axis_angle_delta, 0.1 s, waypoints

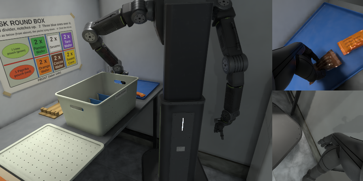R -40 -269 573, -21 0 -98, 98 0 -21, 81, tips 13 -10 103, 18 89 104, 3 90 105, -11 90 102, -24 88 86. L 307 328 768, -15 8 -98, -86 48 17, 13, tips 13 -22 104, 13 -57 104, 5 -37 58, -8 -35 51, -18 -34 46. Base. Camera -985 233 1317, 91 1 -41, 0 -100 -3

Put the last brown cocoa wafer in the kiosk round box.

right position: 0.0 0.0 0.0; rotation: 0.99 -0.12 0.11 0.1; thumb: 0.0 0.0 0.0; index: 0.0 0.0 0.0; middle: 0.0 0.0 0.0; ring: 0.0 0.0 0.0; little: 0.0 0.0 0.0
left position: -0.1 0.0 1.9; rotation: -0.56 0.81 -0.15 0.2; gripper: 0.8; thumb: 0.0 -0.4 0.0; index: 0.0 0.3 0.0; ring: 0.0 0.1 0.1; little: 0.0 0.1 0.1
base: 0.0 0.0 -0.1
